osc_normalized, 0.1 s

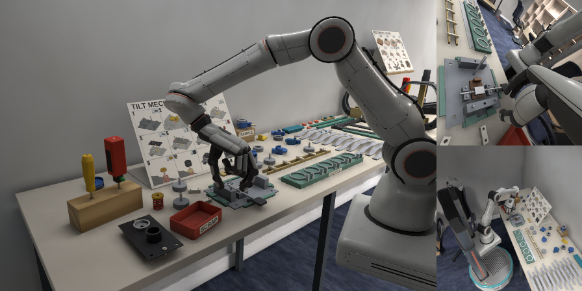R 506 118 76, -10 7 -99, -92 -39 6, 44, tips 22 33 176, 33 98 178, 9 99 178, -14 57 94, -30 56 85. Base. Camera 121 881 476, 47 -83 -31, -87 -50 1

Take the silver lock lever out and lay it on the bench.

[-0.036, -0.015, -0.010, -0.003, -0.013, 0.092, 0.41, 0.000, -0.007, 0.001, 0.000, 0.000, 0.000, 0.000, -0.006, -0.001, 0.000, 0.000, 0.000, 0.000, 0.000, 0.000, 0.000, 0.000, 0.000]
